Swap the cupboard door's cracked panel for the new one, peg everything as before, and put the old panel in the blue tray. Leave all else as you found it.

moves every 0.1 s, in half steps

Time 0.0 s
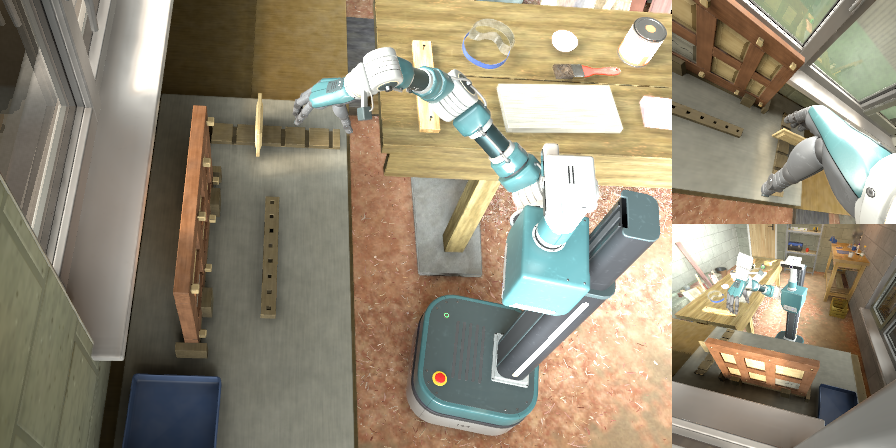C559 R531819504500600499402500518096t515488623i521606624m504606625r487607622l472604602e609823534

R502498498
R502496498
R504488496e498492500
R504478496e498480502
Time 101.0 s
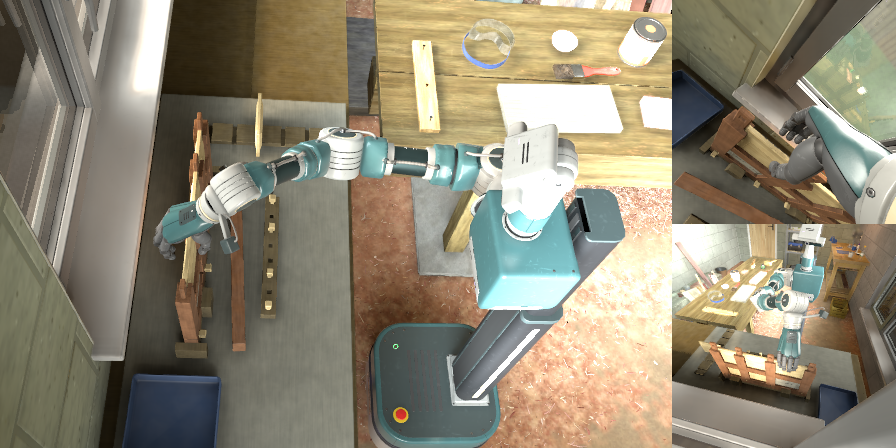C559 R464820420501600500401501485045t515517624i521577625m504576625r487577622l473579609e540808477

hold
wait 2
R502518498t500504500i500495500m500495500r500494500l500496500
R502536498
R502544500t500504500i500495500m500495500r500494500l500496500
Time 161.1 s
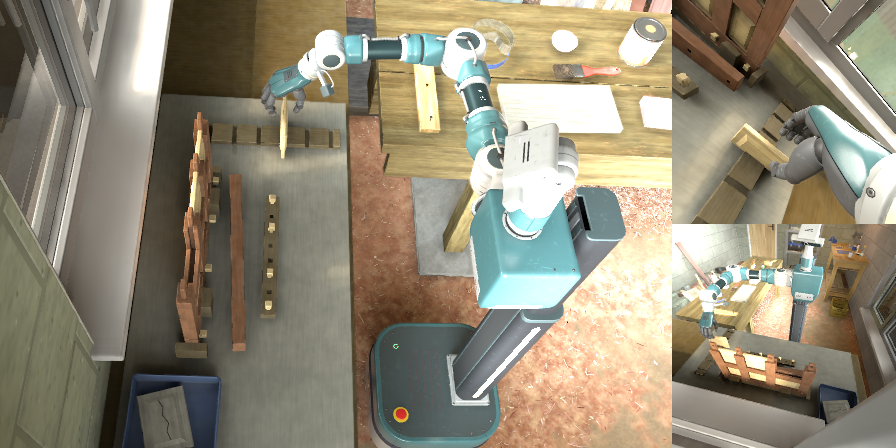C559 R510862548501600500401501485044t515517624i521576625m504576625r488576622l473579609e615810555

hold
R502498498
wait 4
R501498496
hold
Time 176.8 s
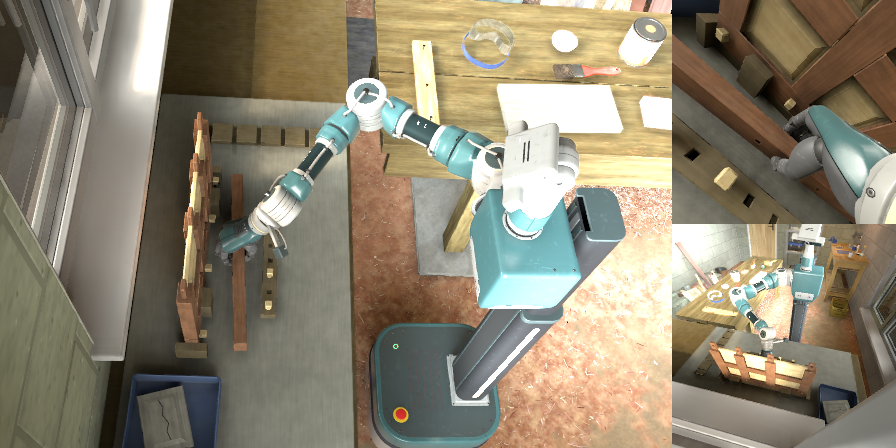C559 R485887452501600500402501479024t516525624i520565626m504563625r488561622l473560609e559822522

hold
Rt502530489
R500498498i500482494
hold
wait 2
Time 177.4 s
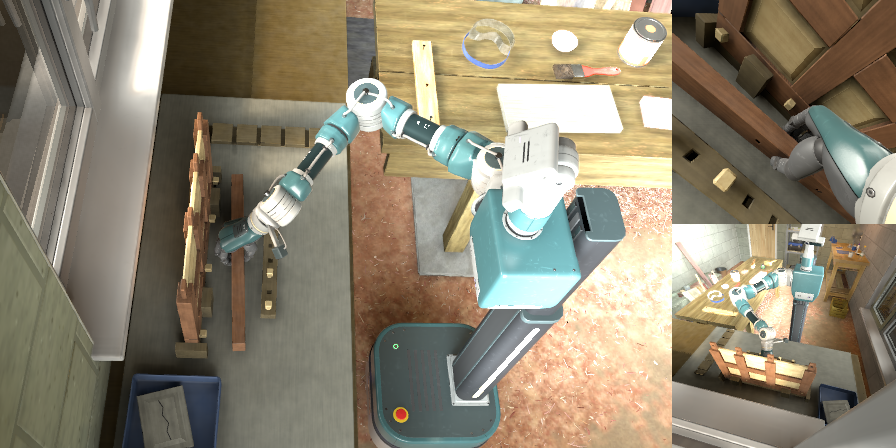C559 R485887452501600500402501479024t516525624i521565626m504563625r488561622l473559609e559822522

R504480499
R508458499
R508438499
R510424498
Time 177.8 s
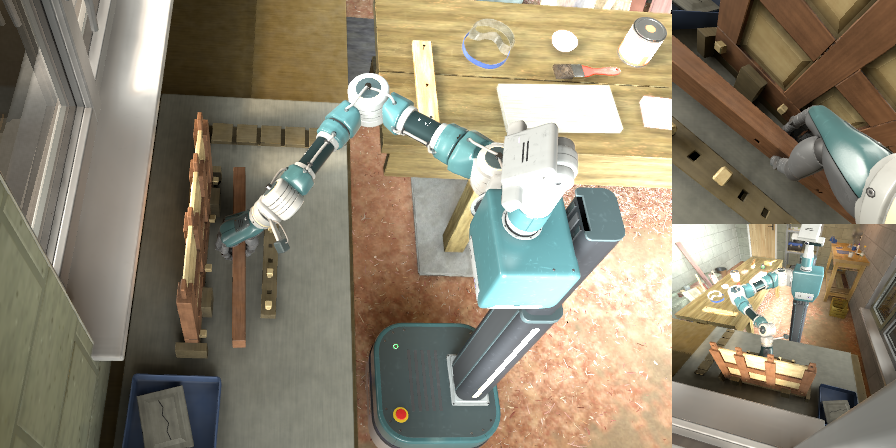C559 R486879452501600500402501479024t516525624i521565626m504563625r488561622l473559609e559819523

R508404499500502500500
R508388499e501448508
R506372499500504498500e499442504
R506362501500504498500e500444500
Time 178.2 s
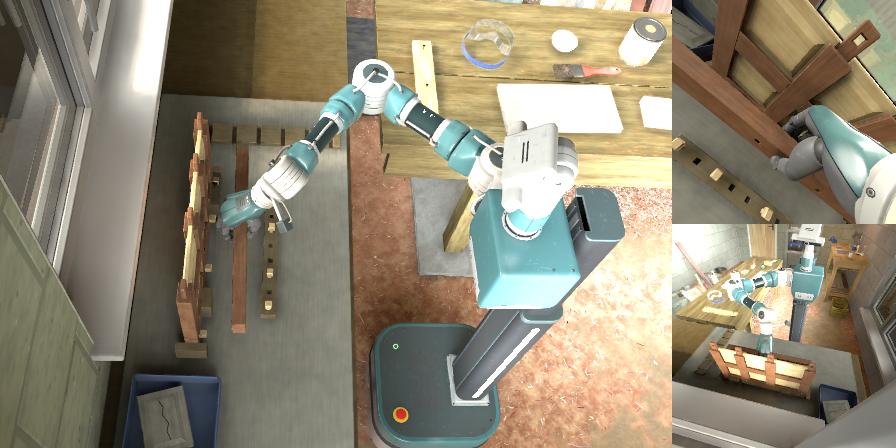C559 R487854452501600500402501482024t517525624i521565626m504563625r488561622l473559609e560809525

R506358501e499438494
R508360500500504500500t500530489e498440490
R506358499500504498500e497444486
R498360498500504498500e494444479
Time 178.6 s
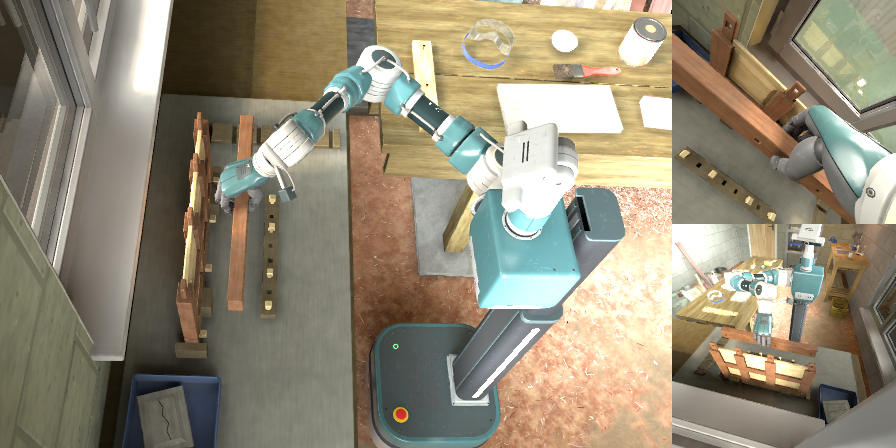C559 R488825453502600499401502484024t516525624i521565626m504563625r488561622l473559609e559797523

R469374500e485444462
R438394497500502500500e476452446
R414438496e467470435
R408478497500502500500
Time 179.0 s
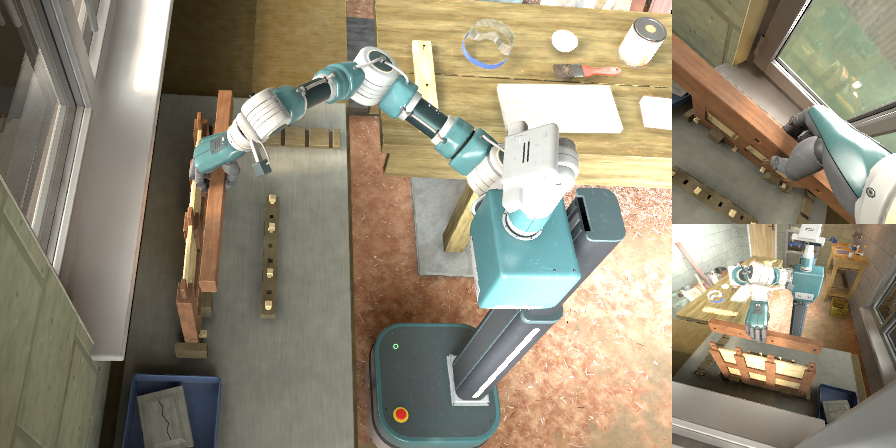C559 R474807452503600499401503485024t516525624i521565626m504563625r488561622l473559609e554787512

R424498498
R449502497
R473502499
R487500498
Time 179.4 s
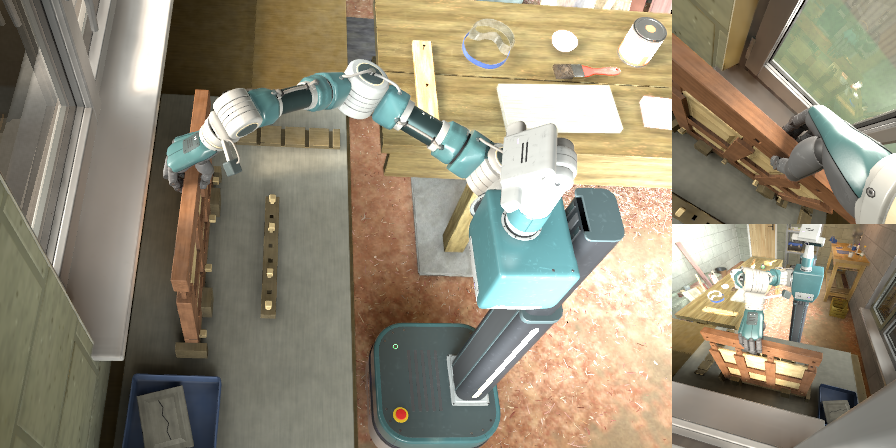C559 R463808452503600498401503485024t516526624i521565626m504563625r488561622l473559609e550787503

R496498499
R500498498
hold
Rt499529489
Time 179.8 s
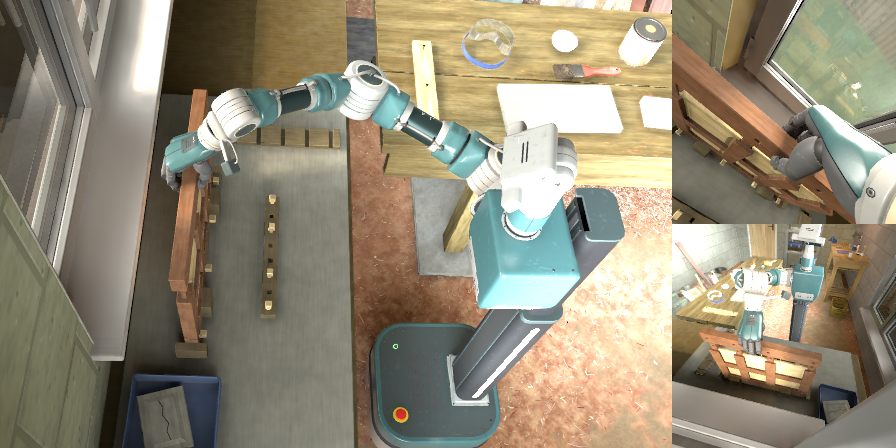C559 R463808453503600498401502486024t516525624i521565626m504563625r488561622l473559609e550787502

hold
hold
hold
R506496497
hold
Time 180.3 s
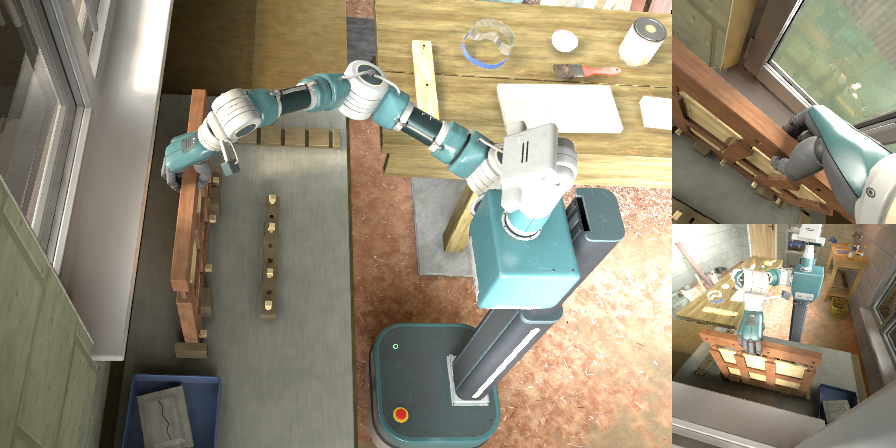C559 R463808452503600498401502486024t516525624i521565626m504563625r488561622l473559609e550787503

hold
Rr500495498l500498499
hold
Rl500505500
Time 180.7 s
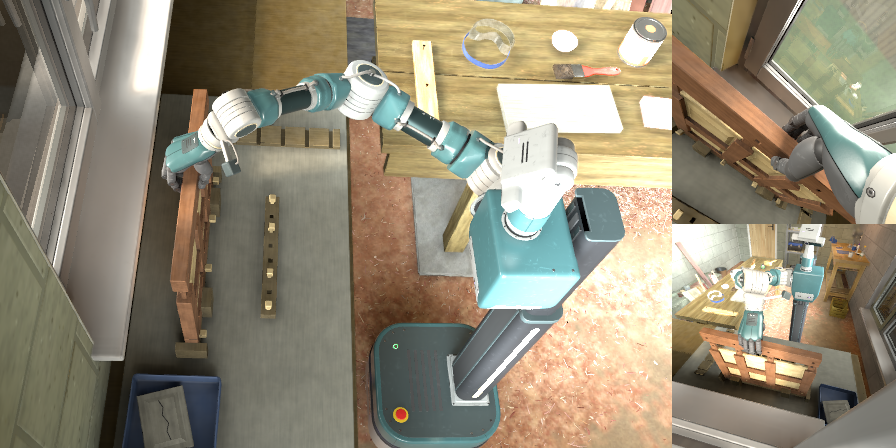C559 R463808452503600498401502486024t516525624i521565626m504563625r487561622l472559609e550787503

Rl500508501
Rl500508501
Rl500501500
Rr501494498l500497500
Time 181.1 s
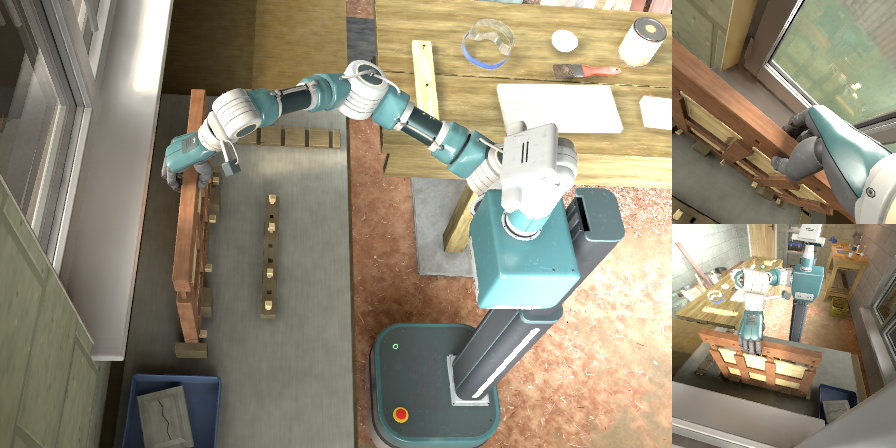C559 R463808452503600498401502486024t515525624i521565626m504563625r487561622l473566610e550787503

Rl500496500
hold
hold
hold
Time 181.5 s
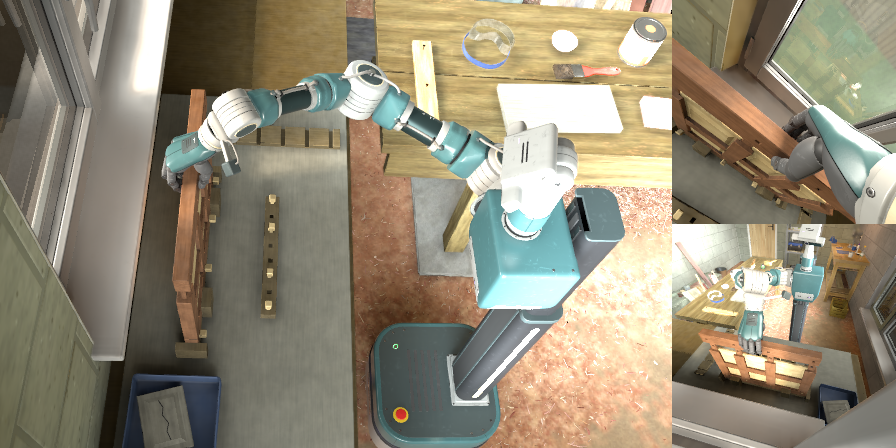C559 R463808452503600498401502486024t515525624i521565626m504563625r487561622l473562610e550787503

hold
R503496495500500502500
R503496493499500504500
R503498493499500504500
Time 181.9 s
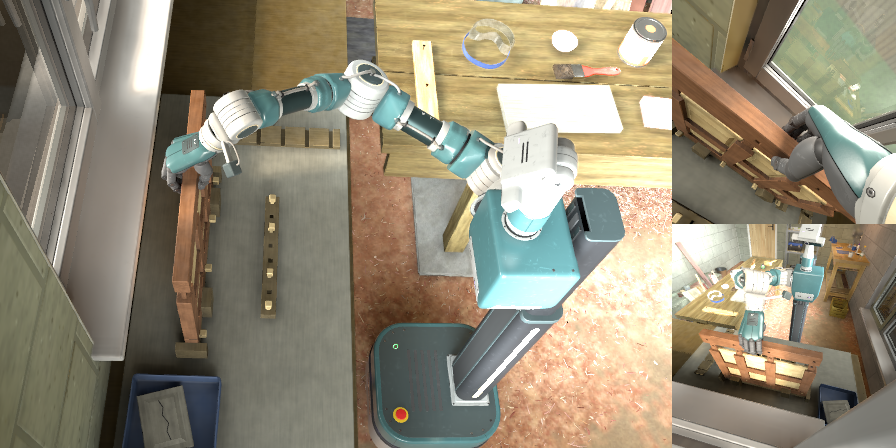C559 R463808452501600498401500486024t515525624i521565626m504563625r487561622l473562610e550787503

R503498495
R503500495500500502500
R504504497
R504506497
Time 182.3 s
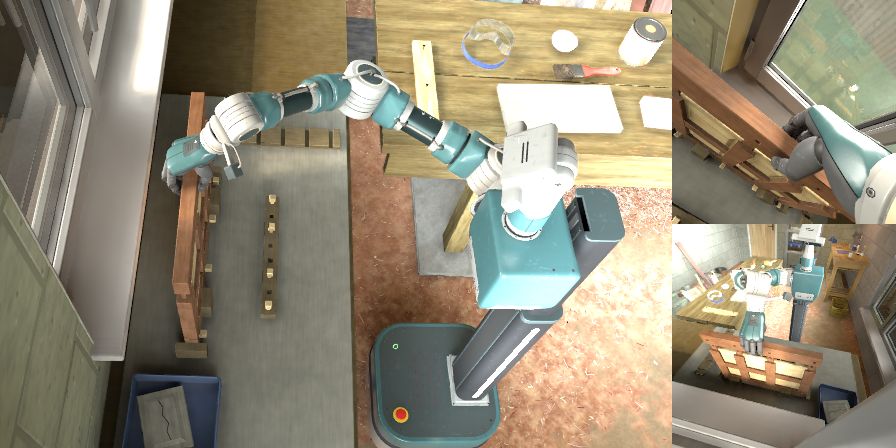C559 R463810452500600498401499486024t515525624i521565626m504563625r487561622l473562610e550788504

R504506497
R504506497
R504506497
R504506497
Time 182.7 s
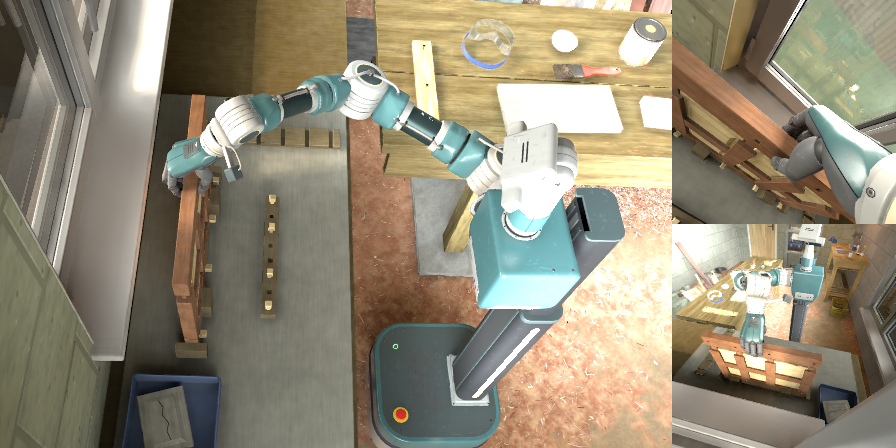C559 R463811451500600498401499486024t515525624i521565626m504563625r487561622l473562610e550789504

R504508497
R504510497
R504510497
R502512498
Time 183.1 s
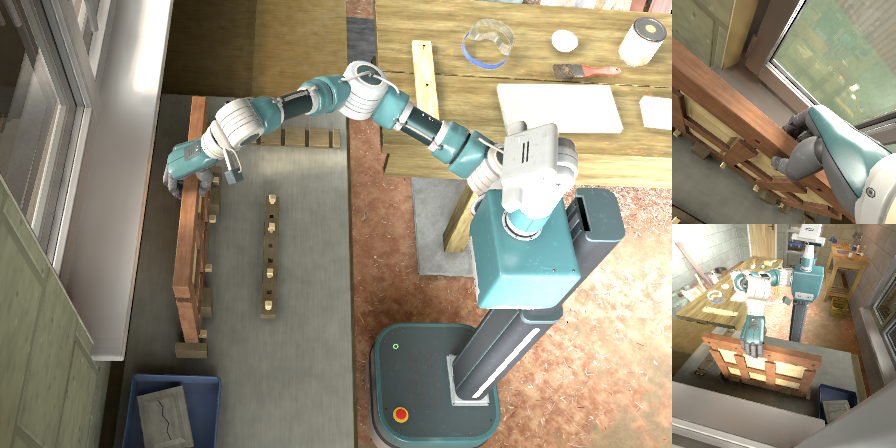C559 R463813451500600498401499486024t515525624i521565626m504563625r487561622l473562610e550790505

R502512498
hold
hold
hold
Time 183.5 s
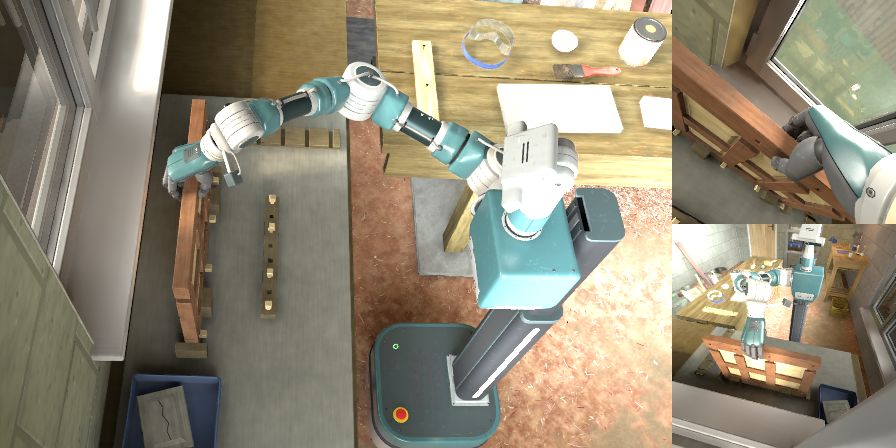C559 R463815451500600498401500486024t515525624i521565626m504563625r487561622l473562610e550791505

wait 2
R504500499t500515496i500491498m500496499r500497499
R504502499t501500500i500499500m500499500r500499500
Rt500499500i500501500m500501500r500501500l500501500
Rt500499500i500502500m500502500r500502500l500502500
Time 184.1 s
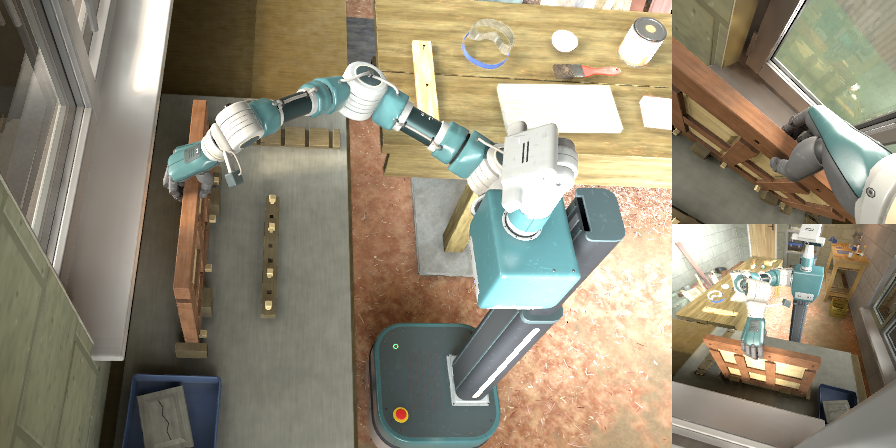C559 R463815452500600498401499486028t516523624i521566626m504564626r487561622l473563610e550791506

Rt499499500i500502500m500503500r500503500l500503500
R504500497500502500500t499498500i500503500m500503500r500503500l500504500
R504506497501504496500t499494499i500508499m500508499r500509500l501510500
R504516499502508491500t500490499i500512499m500513499r500516500l500513500
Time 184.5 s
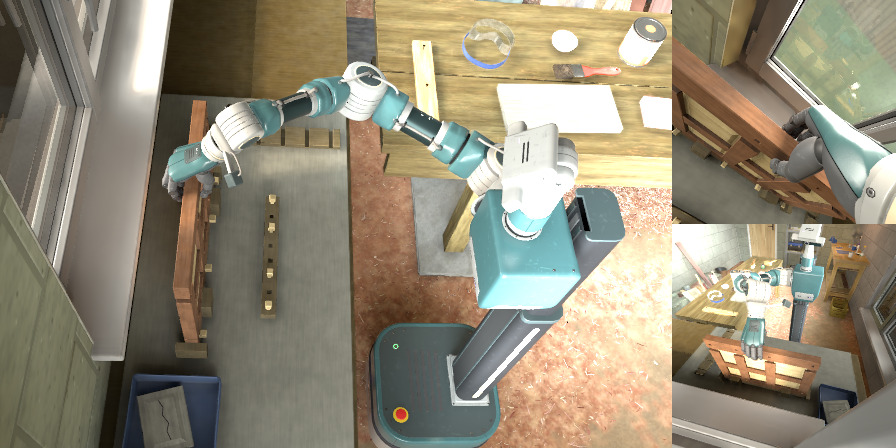C559 R463816452501600498401501487034t515520624i521570626m504569625r487566622l473568610e550791505

R506528501504510487500t500491500i500511499m500513500l500514500
R508538500503512483500r500510500l499510499
R509540502503514483500t500498500e493504483
R508538500503514485500
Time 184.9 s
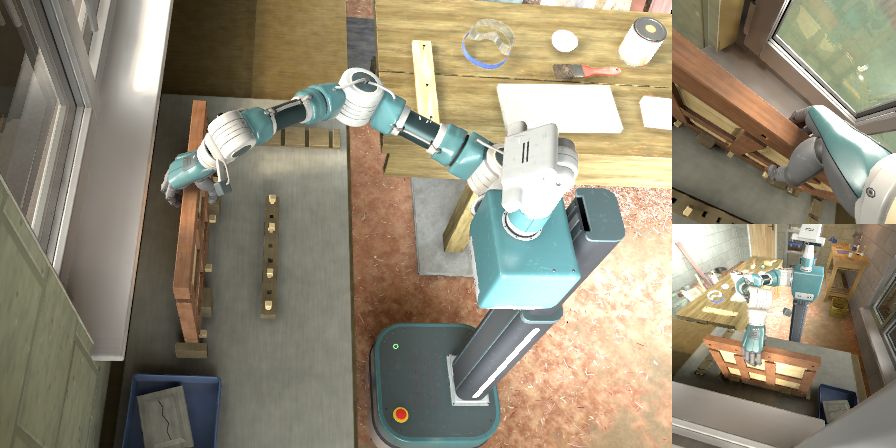C559 R464824452512599500401512496055t515512624i521581625m504581625r487581622l472583609e548792502

R506530501502508491500t500501500l500501500
R504526497501502496500
R500520500
R500520498
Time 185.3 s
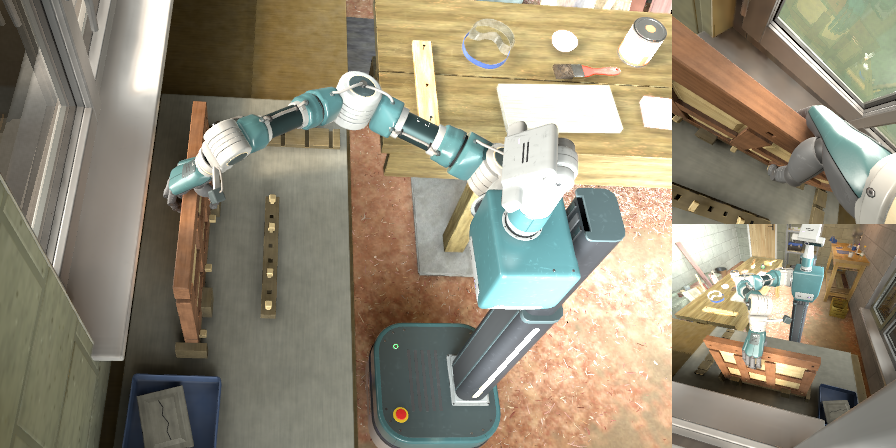C559 R465829453516599500401516499054t515512624i521581625m504581625r487582622l472584609e547794501

R500524498
R500524498
R502520498
R502524498
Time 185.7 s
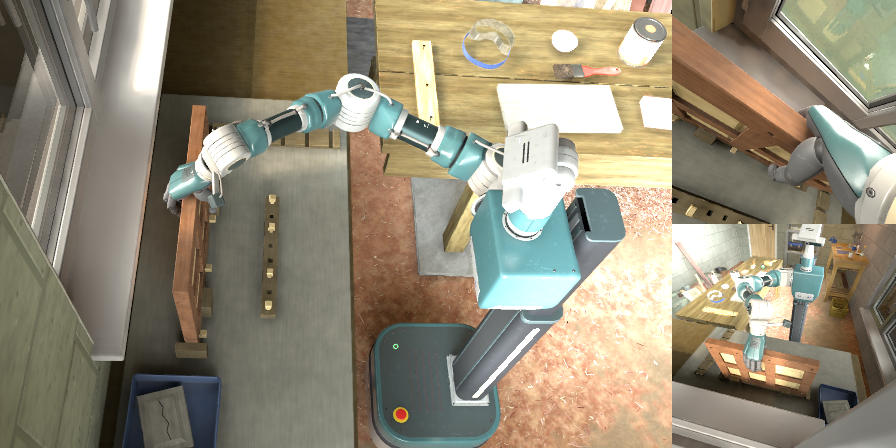C559 R464833453516599500401516499054t515512624i521581625m504581625r487582622l472584609e547796501

R500526498
R500528498t500500501
hold
R502528500
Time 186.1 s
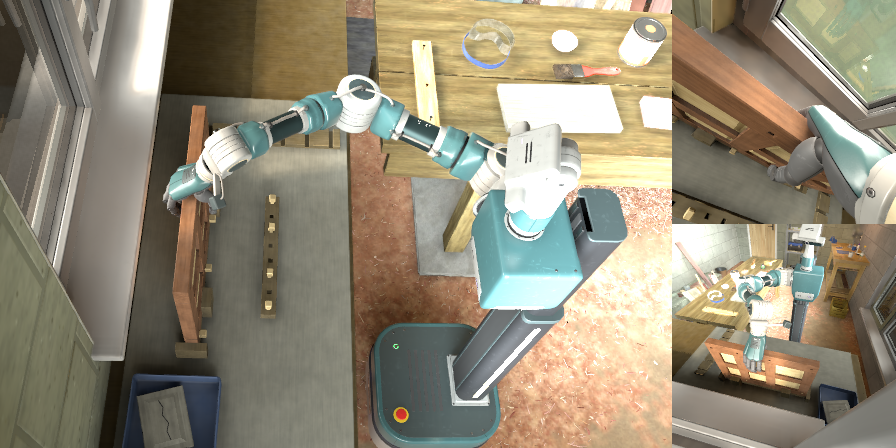C559 R464834453514599501401514499056t515511625i521581625m504581625r487582622l472584609e547797501

Rt500502500
hold
Rt500503500
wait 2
R502508500
R502484500
R502444500
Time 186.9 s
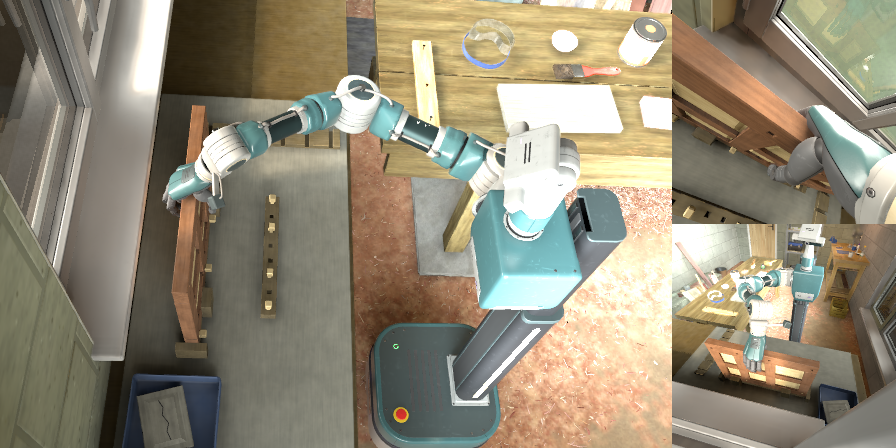C559 R464833453516599501401516499054t515512625i521581625m504581625r487582622l472584609e547796500

R506404497t500502500e502450479
R511384496t500500499e503438471
R517390493t500499500
R548430487
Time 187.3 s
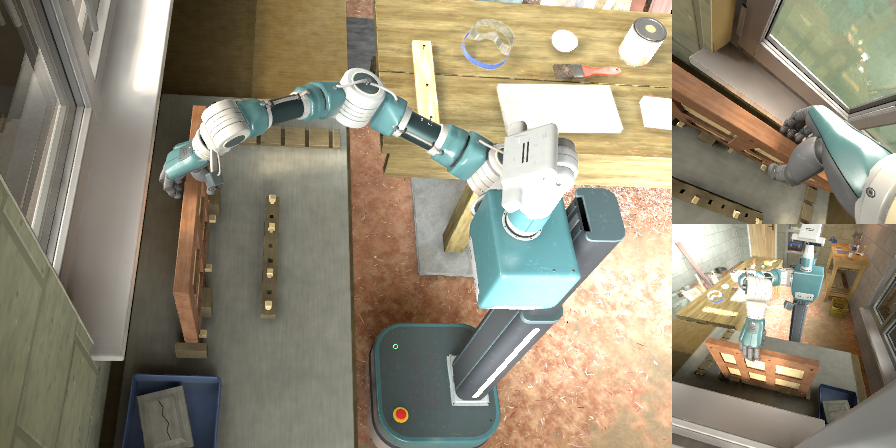C559 R465812452516599500401516499053t515513624i521581625m504581625r487582622l472584609e548785496

R585472476t500499500
R607498476
R611512471e524502554
R594542470
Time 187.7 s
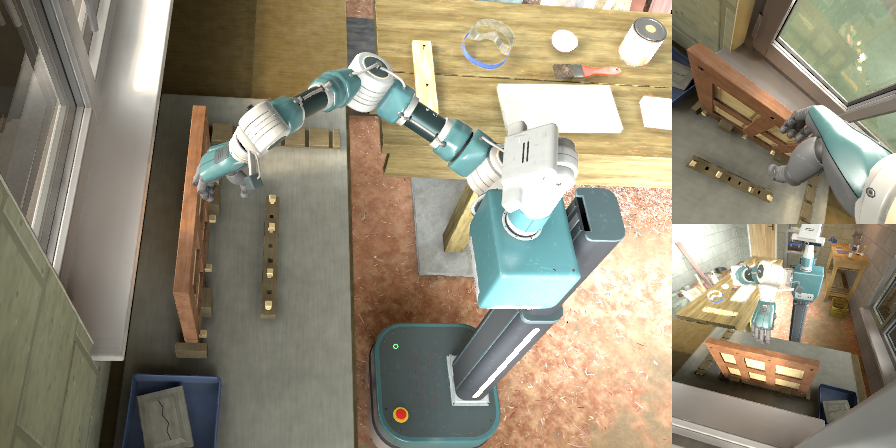C559 R482808448516599500401516499054t515512624i521581625m504581625r487582622l472584609e553784507

R574572470
R554596472
R538604475
R532600476e496540509
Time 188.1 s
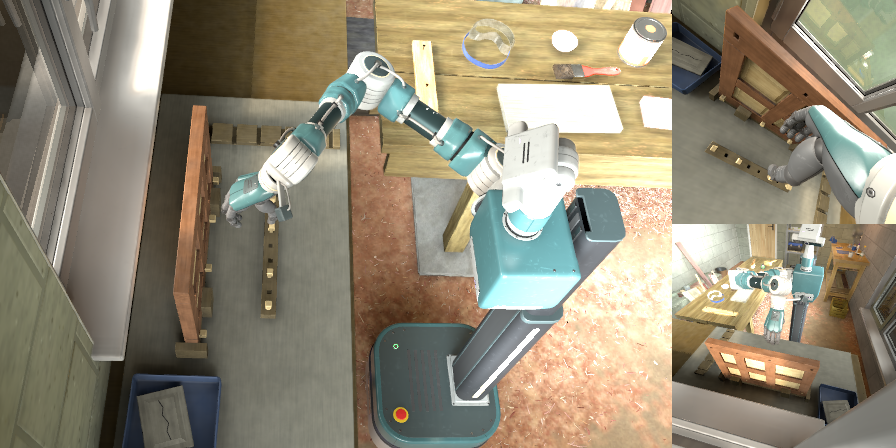C559 R497827442516599500401516499054t515512624i521581625m504581625r487582622l472584609e553792513

R529590478e498536509
R523568483e496528503
R516548489e499522504
R511528492
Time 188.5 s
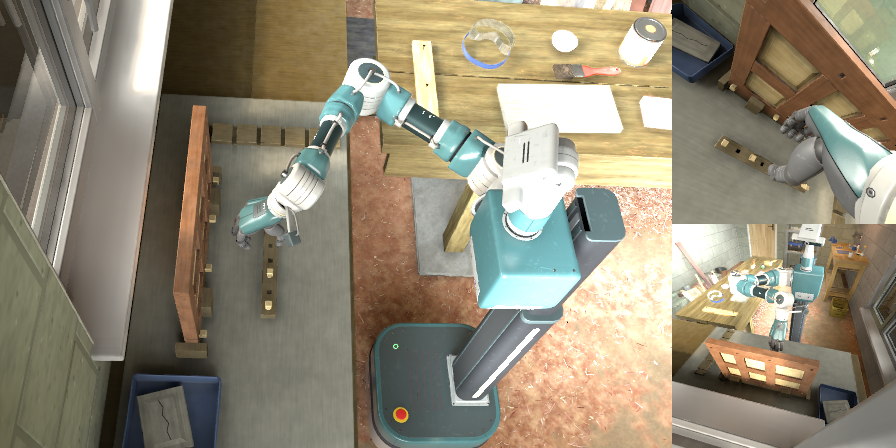C559 R501842439516599500401516499054t515512624i521581625m504581625r487582622l472584609e553798514

R507516495
R505506495
hold
hold
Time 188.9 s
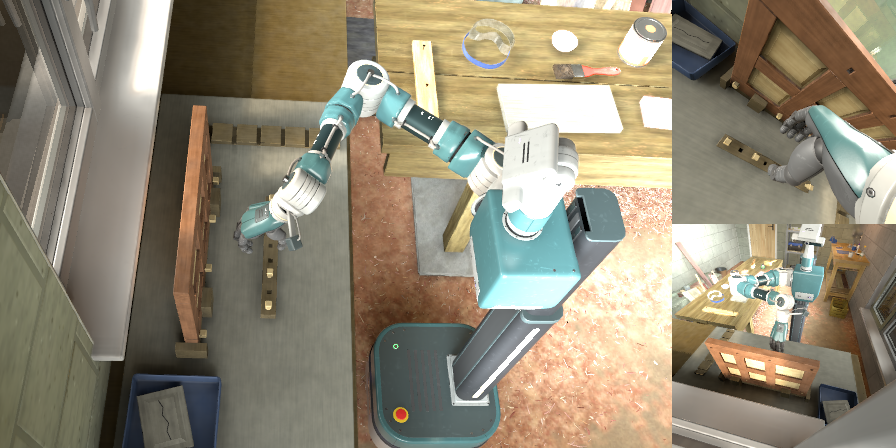C559 R502845438516599500401516499054t515512624i521581625m504581625r487582622l472584609e553799514

hold
Rt500499500i499501500m500499500
Rt500494501i498507502m500489495r500494498l500499500
Rt500486501i497515501m501470479r501476488l503483499
Rt500481500i495520499m502465460r502460465l506462484
Rt500482498m501476458r503467451l506459464
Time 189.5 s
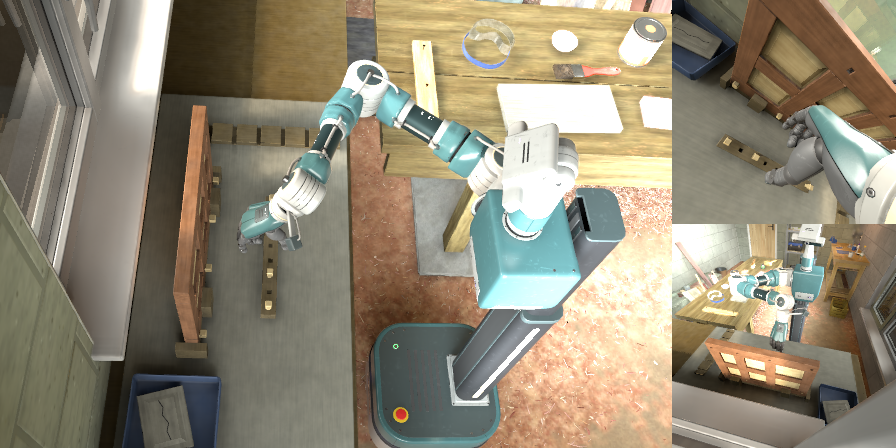C559 R502845438516599500401516499061t515499625i518597626m505552603r488555607l476564606e553799514

Ri497509498m501491475r501484463l503475454
hold
Rm500500495r500500496l500500488
Rr501500498l501500498
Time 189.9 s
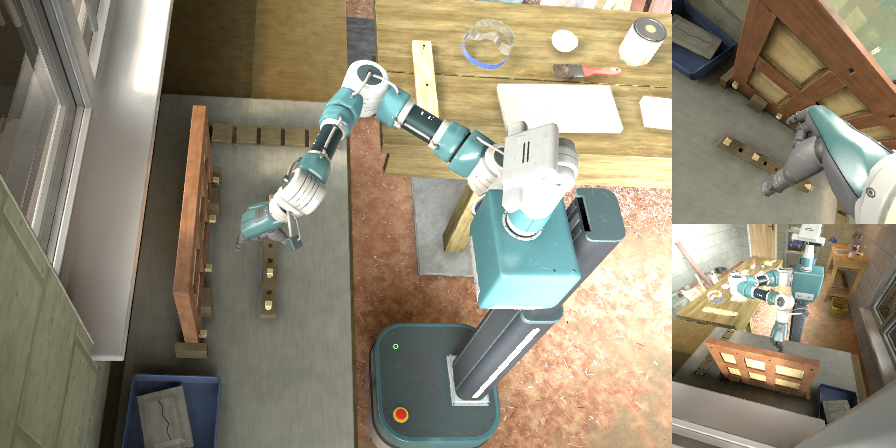C559 R502845438516599500401516499071t515488623i515605624m506543578r489539571l478538562e553799514

Rr501500498l501500498
Rr500500498
Rr500500498
R503504495500500502500t500509502i500490502r500501498
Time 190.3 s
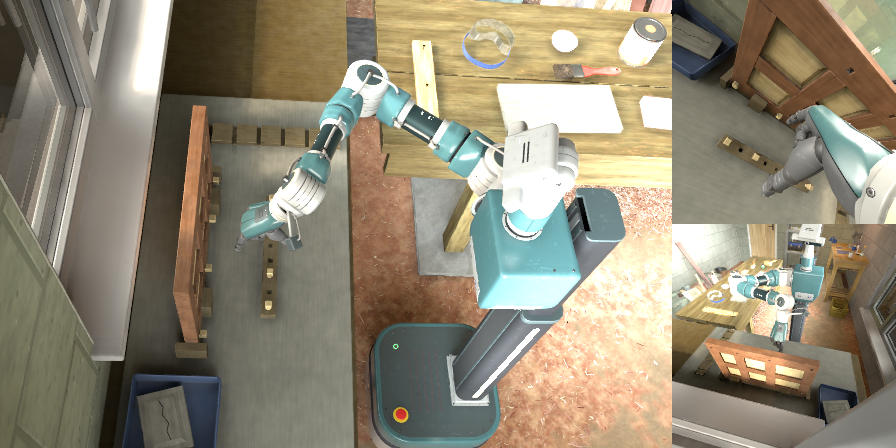C559 R502845438516599500401516499071t515488623i515605624m506543574r490539568l479538560e553799514

R505516485501500506500t500514502i500484502r500501498l500501500
R509532470500500510500t500515501i500484501
R514548453501500514500t500510500i500488500
R518562444501500516500t500508499i500489500
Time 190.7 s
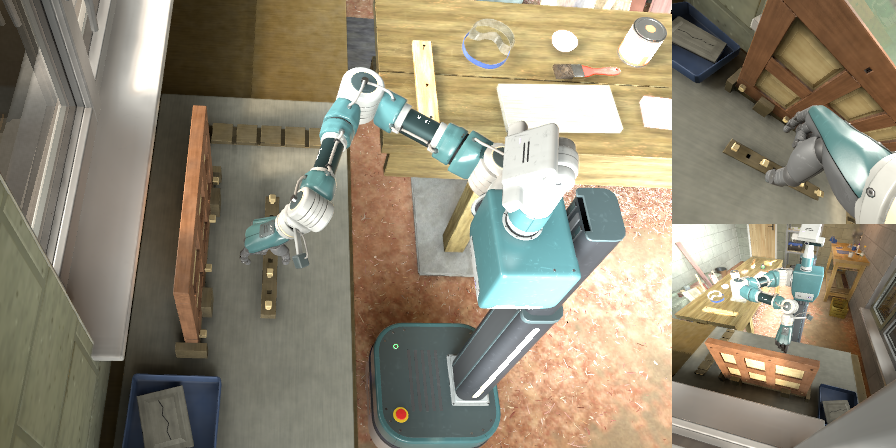C559 R503853431508600501400508500045t515505625i515586625m506543574r490540566l479539560e551802511

R519572437499500518500t500510500i500488500
R516576444499500516500t500511500i500494500e479538463
R513574459500500510500t500511500i500495500
R508564476t500503499i500494499
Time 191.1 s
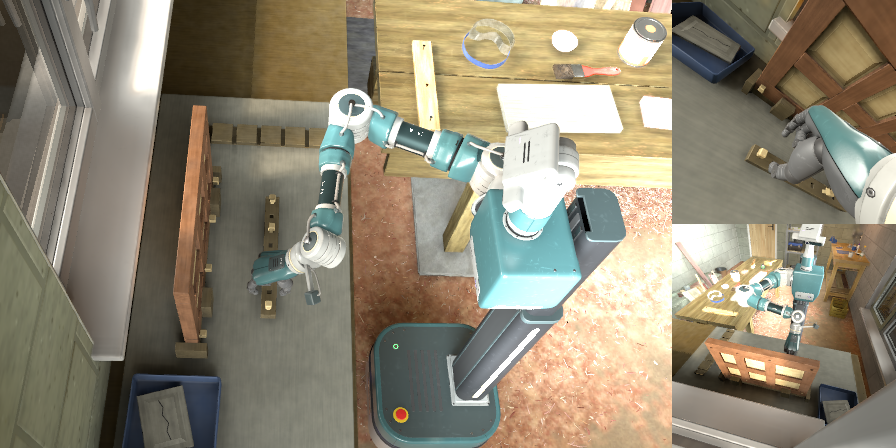C559 R505869421499600501400499499028t515517625i515576625m506543574r490540566l479539560e547810503

R504550489500500500500t500498500i500499500
R503532495500500498500t500502500i500499500
R504518497t501509499i501492499m500500499r500500499l500500499
R502510498500500498500t500501500i500499500m500501500r499500500l500499500
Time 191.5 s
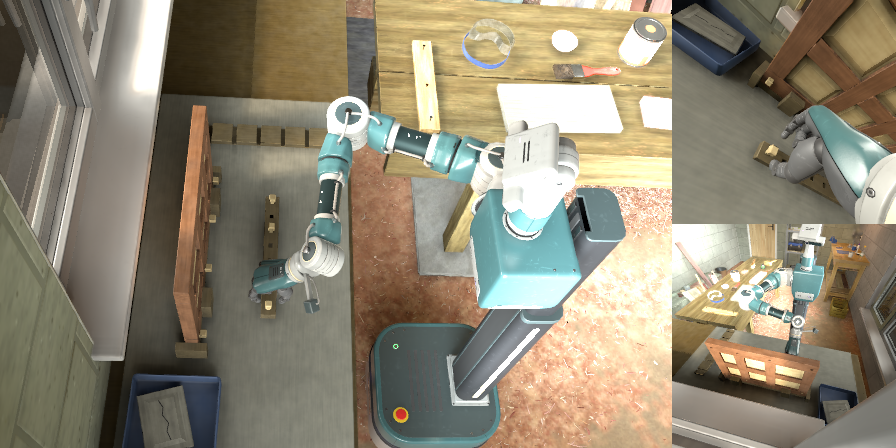C559 R506875420500600501400500500021t515521624i516571625m506543574r490540566l479539559e546815501

Rt499500500r499500500
Rt499498501r500500501
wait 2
Rl500501500
Rr500500499
hold
